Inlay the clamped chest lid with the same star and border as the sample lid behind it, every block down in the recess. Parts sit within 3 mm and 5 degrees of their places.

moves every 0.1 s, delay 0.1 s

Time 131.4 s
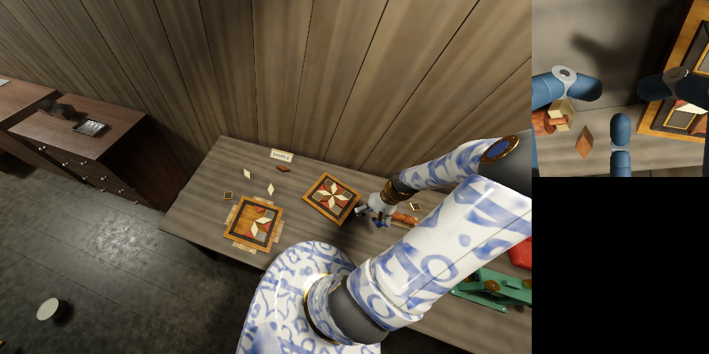C557 R604676317500600500454500589031t500476632i520511632m480512632e581546277

R565498479500512500500
R564499477499511499500
R563499476499510499500
R563499476500510499500
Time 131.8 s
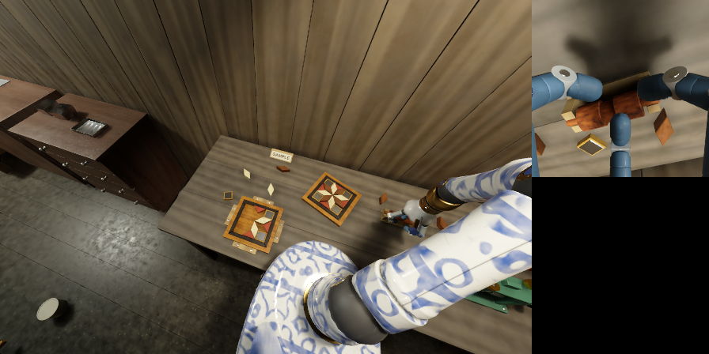C557 R632675308499600500469500595031t500476632i520511632m480512632e593552272

R563501475500509499500
R562505475500508499500
R560510475500508499500
R553519477500506499500
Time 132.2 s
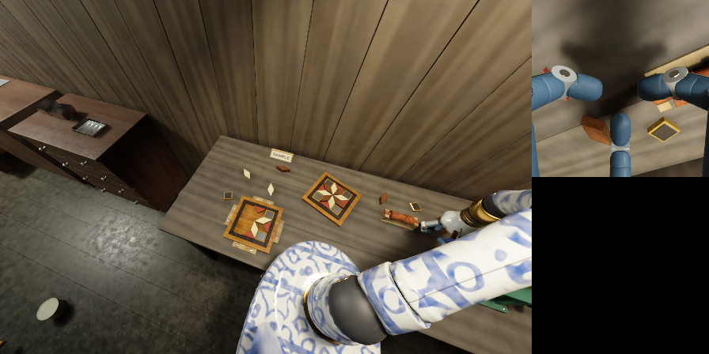C557 R659676298499600500482500598031t500476632i520511632m480512632e606563267

R544527481500505499500
R531527487
R519522493500502498500
R509512497
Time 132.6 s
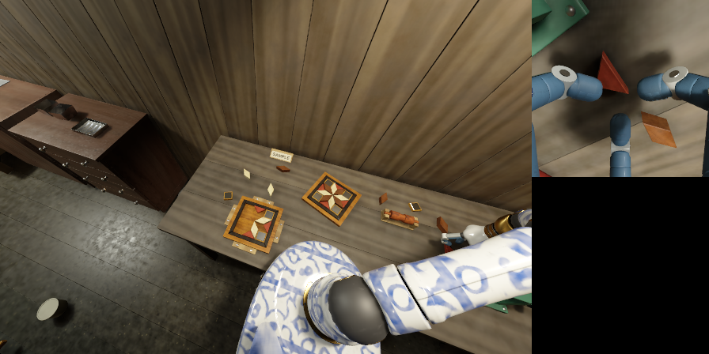C557 R675686290499600500488500599031t500476632i520511632m480512632e615577265

hold
hold
R499500501
hold
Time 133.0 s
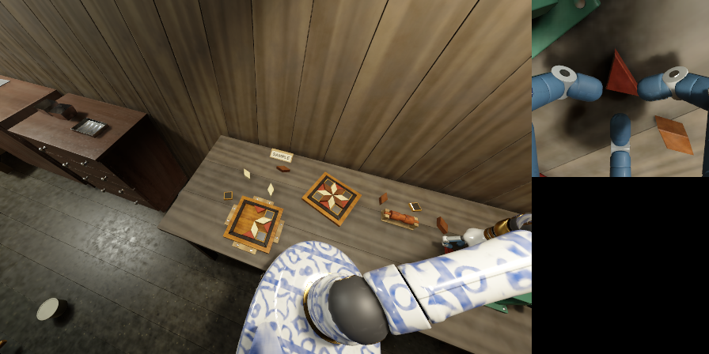C557 R677688290500600500489500599031t500476632i520511632m480512632e616577265

hold
R501505500
R502511500
R502514500
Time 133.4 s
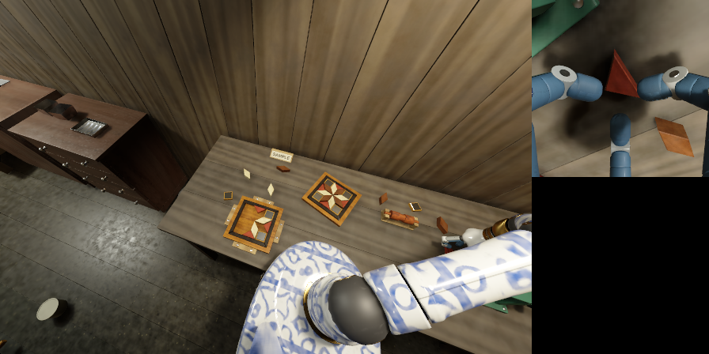C557 R677691290500600500489500599031t500476632i520511632m480512632e617579265

R502514500
R501511500
R500507500
hold
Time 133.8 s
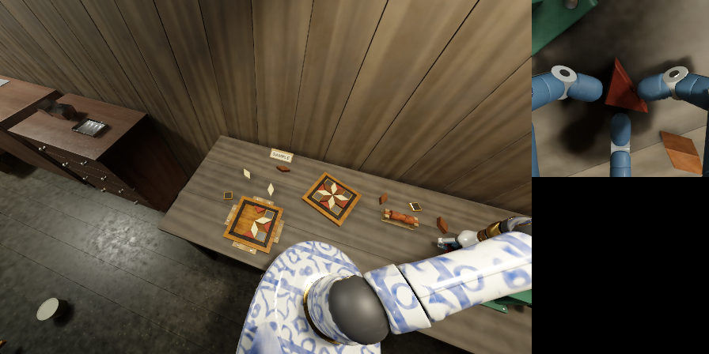C557 R678695290500600500489500599031t500476632i520511632m480512632e618582266

hold
Rt500503500i498499500m502499500
Rt500505500i496498500m504498500
Ri496498500
Rt500504500i496498500m504498500
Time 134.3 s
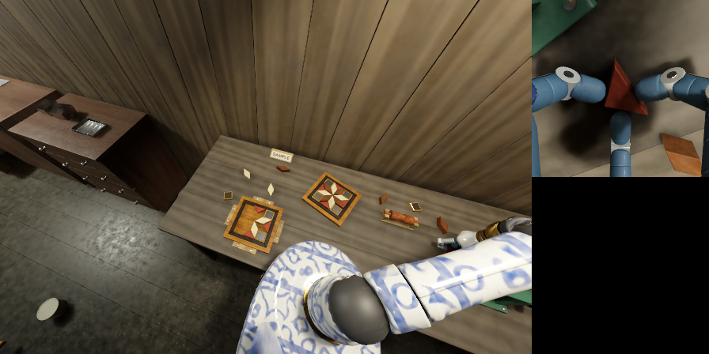C557 R678696290500600500489500599024t500480632i518510633m483510632e618582266

Ri496498500m504498500
Rt500503500i496498500m504498500
Rt500501500i499500500m501499500
Ri497499498m502498498
Rt500500499
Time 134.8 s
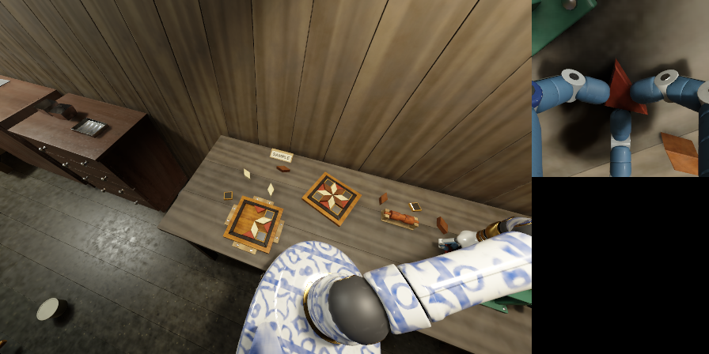C557 R678695290500600500489500599020t500482633i515509633m485509633e618582266

R500498500
R500494500t500501499i498499499m503499498
R500489500
R500486500i499499499m502500499
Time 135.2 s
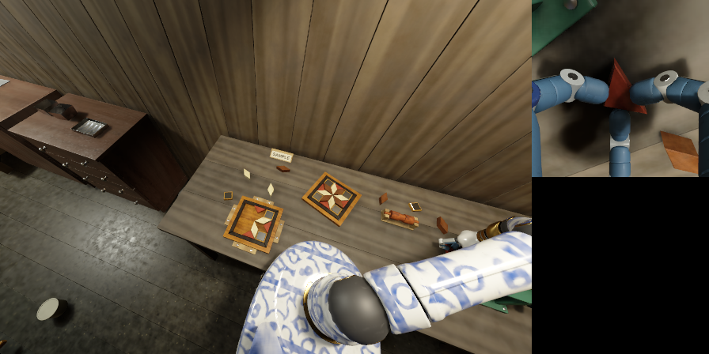C557 R678694290500600500489500599019t500481632i515509632m485508632e617581266

R500490500
R500496500
hold
Ri499498499m502499499
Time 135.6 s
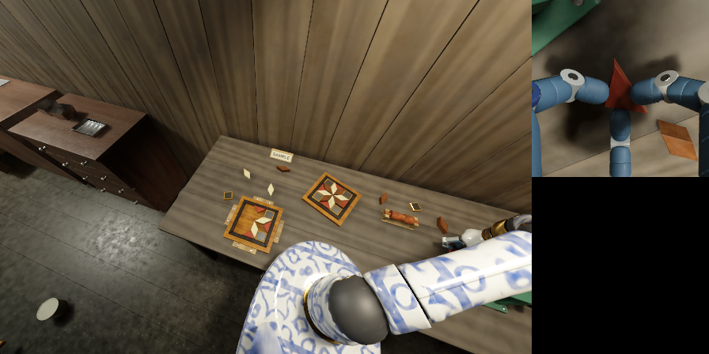C557 R678691290500600500489500599019t500481632i515509632m485508632e617579265

R499498500
R491487504
R481475509
R467465515500499501500
